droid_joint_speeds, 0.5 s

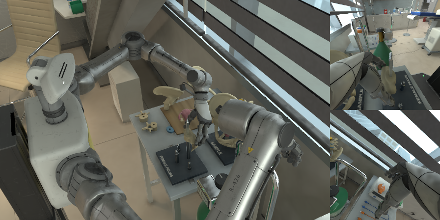R joints 60 92 -18 98 -90 93 -156, 530 -418 464, 0 0 -100, 100 0 0, 104, tips 9 -10 133, 25 112 135, 7 113 135, -11 113 131. L joints 82 51 -81 99 133 -59 -26, 537 61 150, -49 -1 -87, -10 99 4, 99, tips 9 7 134, 26 -109 135, 7 -108 136, -11 -44 71. Torso joints 670. Base. Camera 120 -849 1117, 25 73 -64, 93 -37 -7

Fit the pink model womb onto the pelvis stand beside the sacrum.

[-0.01, 0.00, 0.00, 0.00, 0.00, 0.00, 0.00, 0.00, 0.000, 0.000, 0.000, 0.000, 0.000, 0.000, 0.000, 0.000, 0.000, 0.000, 0.000, 0.000, 0.06, -0.11, 0.13, -0.40, 0.12, -0.49, -0.34, 0.22, 0.004, -0.020, 0.000, 0.000, 0.021, 0.000, 0.000, 0.020, 0.000, 0.000, 0.000, 0.000, 0.002, 0.000, 0.000, 0.000]
